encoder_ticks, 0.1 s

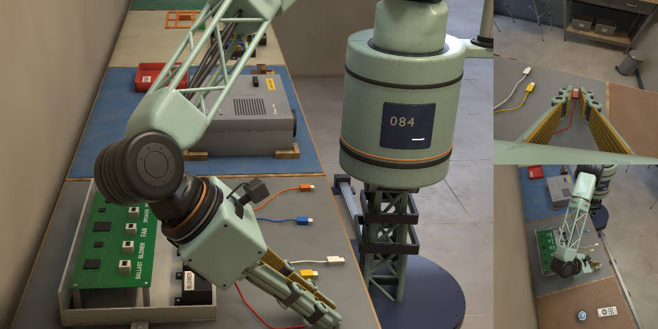R joints 27 74 46 33 91 41, 927 -253 29, -15 69 -71, 98 21 1, 17. Torso joints 158. Base. Camera 1744 -326 648, -90 -4 -43, -4 100 1
2358,2893,2576,2427,3088,2518,17,158,0,0,2048

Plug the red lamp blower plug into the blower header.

2358,2893,2577,2426,3088,2518,0,158,0,0,2048
